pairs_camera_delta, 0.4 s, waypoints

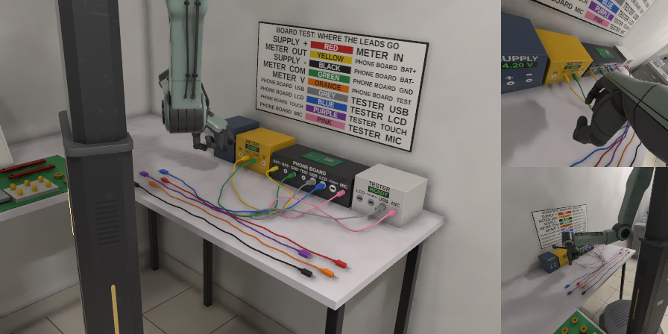R -122 -46 1579, -6 90 43, 99 12 -11, 18, tips 22 30 129, 23 83 130, 8 52 90, -13 49 80. Base. Camera 643, 3 -93 -38

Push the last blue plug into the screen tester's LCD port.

position x=-67 y=+11 z=-6 rotation rx=+0.1 ry=-25.9 rz=-12.2 grip=+1 thumb thumb_x=+0 thumb_y=-1 thumb_z=-1 index index_x=+0 index_y=+0 index_z=+0 middle middle_x=+0 middle_y=+0 middle_z=+0 ring ring_x=+0 ring_y=+0 ring_z=+0
